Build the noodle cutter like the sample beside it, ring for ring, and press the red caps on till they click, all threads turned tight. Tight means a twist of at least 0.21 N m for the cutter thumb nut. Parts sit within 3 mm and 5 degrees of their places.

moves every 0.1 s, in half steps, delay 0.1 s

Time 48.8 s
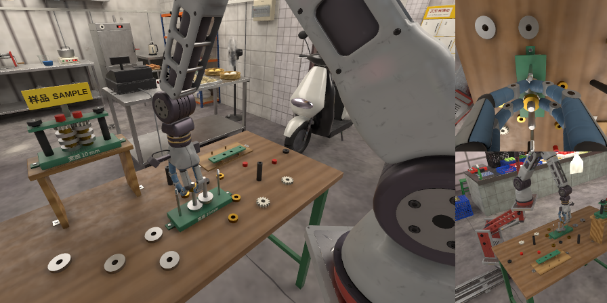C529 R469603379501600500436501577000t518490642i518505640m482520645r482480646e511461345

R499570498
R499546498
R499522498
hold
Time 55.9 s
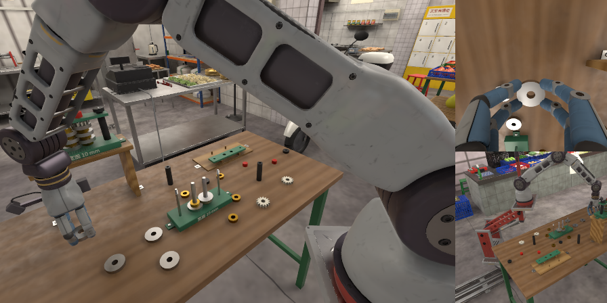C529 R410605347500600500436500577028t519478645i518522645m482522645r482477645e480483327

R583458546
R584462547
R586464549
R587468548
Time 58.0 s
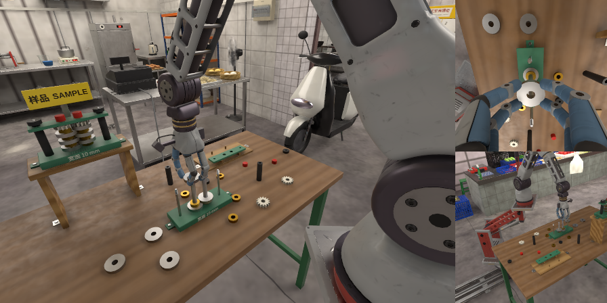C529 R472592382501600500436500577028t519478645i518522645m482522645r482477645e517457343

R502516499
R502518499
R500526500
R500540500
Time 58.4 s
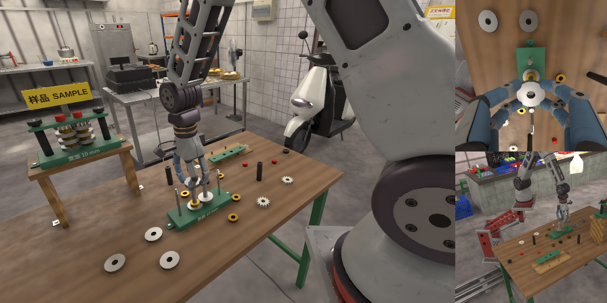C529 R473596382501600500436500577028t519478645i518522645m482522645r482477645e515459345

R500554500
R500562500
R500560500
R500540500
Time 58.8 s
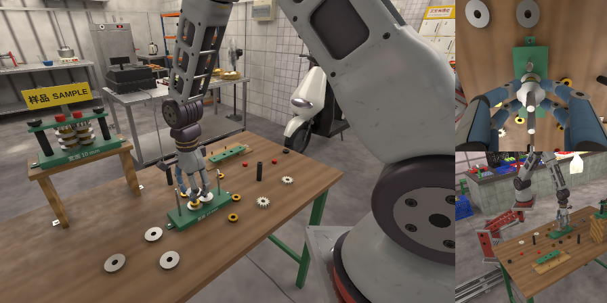C529 R473608382501600500436500577028t519478645i518522645m482522645r482477645e510465350

R500518500
hold
hold
hold
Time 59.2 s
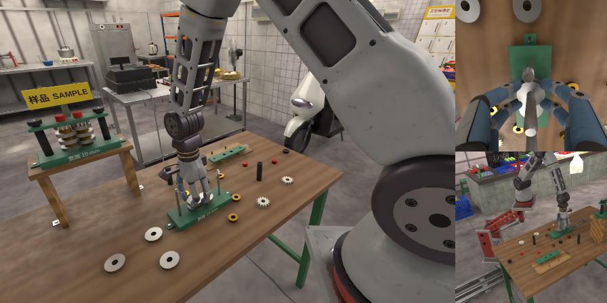C529 R473613382501600500436500577028t519478645i518522645m482522645r482477645e507468352

R500500500t500507498i500491498m500489497r500511497
Rt500501500i500499500m500499500r500501500
Rt500499500i500501500m500501500r500499500
hold
Rt500499500
Ri500501500m500501500r500499500
Rt500498500i500502500m500502500r500498500
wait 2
Rt500499500i500502500m500502500r500499500
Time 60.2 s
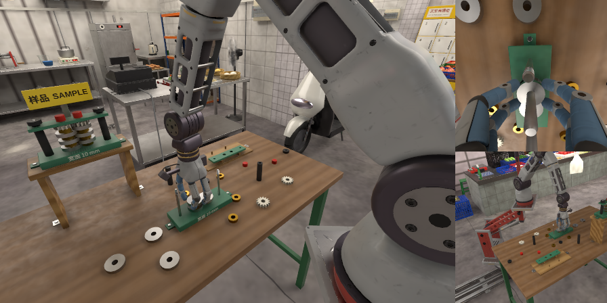C529 R473613382501600500436500577036t519474646i518526646m482526646r482473646e507468352

R500492500t500498500
R500478500t500498501i500502501m500502501r500499501
R500454500i500502501r500499501
R500428500
R498414504t500499500r500499500
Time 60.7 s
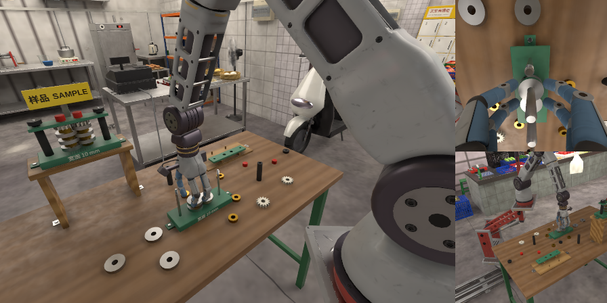C529 R473610382501600500436500577040t519472646i518528646m482528647r482472646e510465350

R493418510
R485438526500488500500
R474464549500468500500
R467500564499446498500
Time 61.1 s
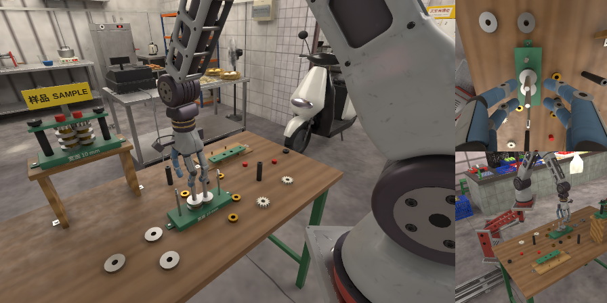C529 R471591384500600501433500574042t519471646i518528647m482529647r482471647e517457344

R465534570499426498500
R467564564500414500500
R472584553501408502500
R478590541501416502500
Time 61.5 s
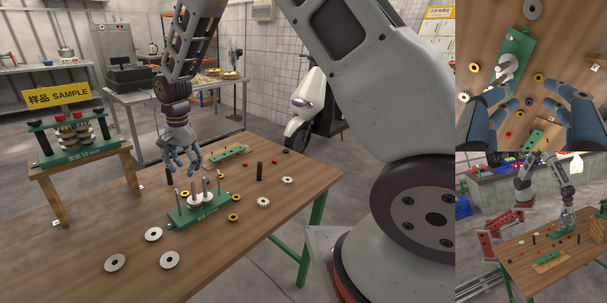C529 R464597398501600500405501532042t519471646i518528647m482529647r482471647e511467353

R484584529500436500500
R490566520500462500500
R494544512501484502500
R498524504
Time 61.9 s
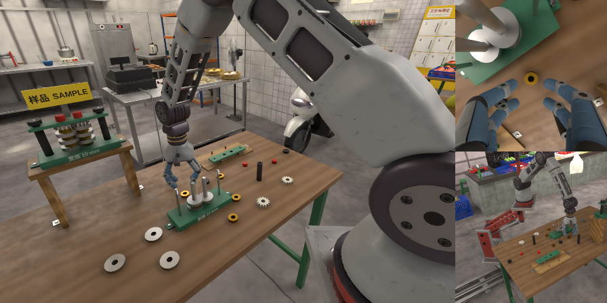C529 R460615405500600500401500484042t519471646i518528647m482529647r482471647e503480363

R498510501
hold
hold
hold
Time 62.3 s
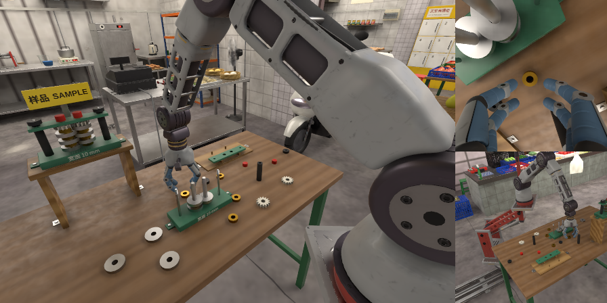C529 R459618406500600500401500483042t519471646i518528647m482529647r482471647e502482364

hold
R502518499
R503534500
R501532502
R500520500
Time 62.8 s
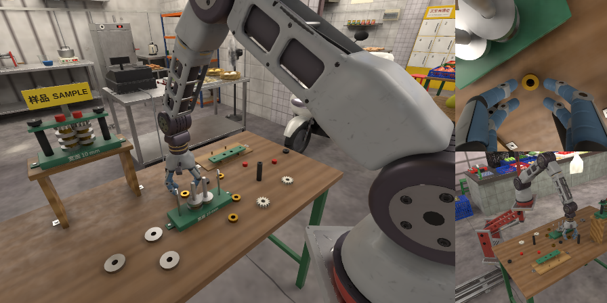C529 R460622406500600500401500483042t519471646i518528647m482529647r482471647e501485365

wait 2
Rt500501500i500499500m500498500r500502500
Rt500505500i500495500m500494500r500505500
Rt500508500i500492500m500491500r500509500
Rt500510500i500490500m500495500r500510500
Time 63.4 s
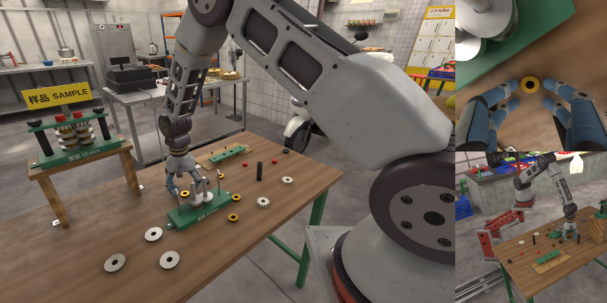C529 R459624406499600501401500483039t519473646i518527646m482527647r482472647e501486366

Rt500505500i500495500m500495500r500505500
Rt499500500i500499500m500498500
Rt500505498i500492497m500492497r500506497
Rt500510496i500485495m500486495r500514495
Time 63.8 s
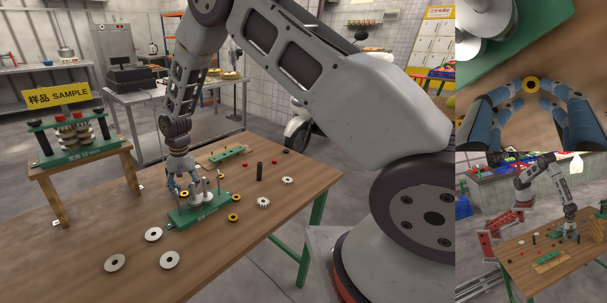C529 R459624406499600500401500483027t519479647i518522647m482520647r482480647e501486366

Rt500514495i500480493m500482493r500518493
R500490500r500512495
R500474500502502499500t500515495i500480493m500492497r500507497
R502448499502514499500m500494498
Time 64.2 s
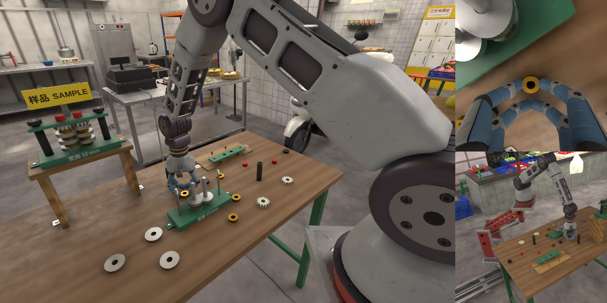C529 R460623406500600500401500483024t519480646i518520646m482506642r482494641e501486366

R506430495500530500500
R514414492500550500500
R521410487500564500500t500512496i500481494m500497499r500504499
R533412481500574500500t500511496i500483494m500498499r500502499
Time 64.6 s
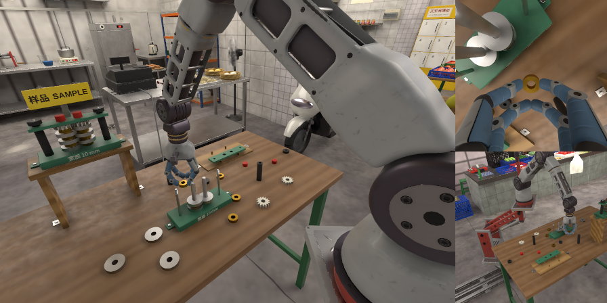C529 R461609405500600501400500505024t519481646i518520646m482506642r482493642e506476361

R543420474500578500500t500510497i500484495m500499500r500501500
R556438464498576501500i500485495m500499500
R565458457497568500500t500509497i500486495m500501500r500500501
R565482460499548498500i500487496m500501500r500499501
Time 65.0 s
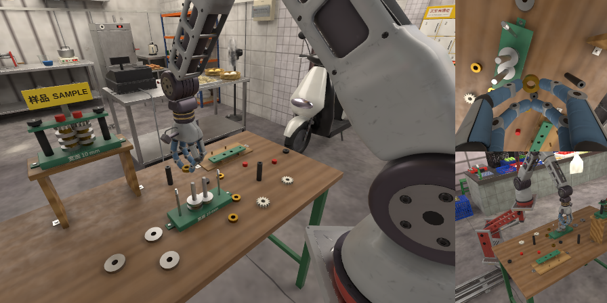C529 R470592399500600501418499558024t519480647i518520646m482506643r482493642e516462352

R556500464500530500500t500508497i500488496m500502500r500498500
R539510476500514500500i500489497m500502501r500498501
R522508486m500502501
R508506494499500498500i499488496m500499500r500501500
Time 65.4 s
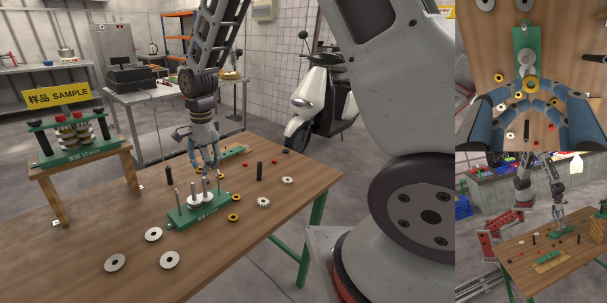C529 R482591392500600501436500577024t519480647i518520647m482508643r482491643e523456347

R503502498i499487495
hold
Ri499488496
Rt500509497i499488496
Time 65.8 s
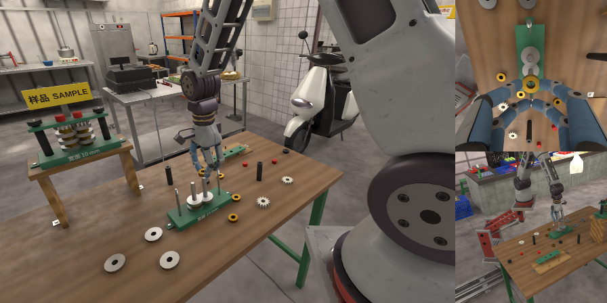C529 R484592391501600500436500577024t519480647i518520646m482508643r482491643e523456347

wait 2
R500508500
R500516500
R500518500
R502516499
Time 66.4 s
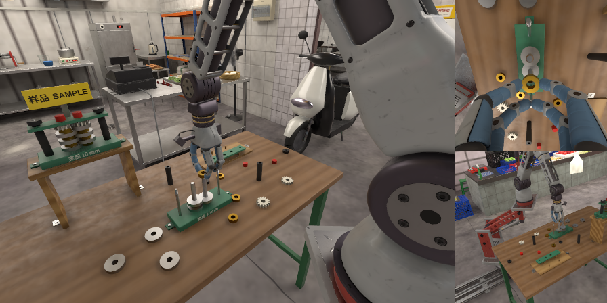C529 R483593391501600500436500577024t519480647i518520646m482508643r482492643e523457348

R500520500
R500526500
R500542500
R500556500
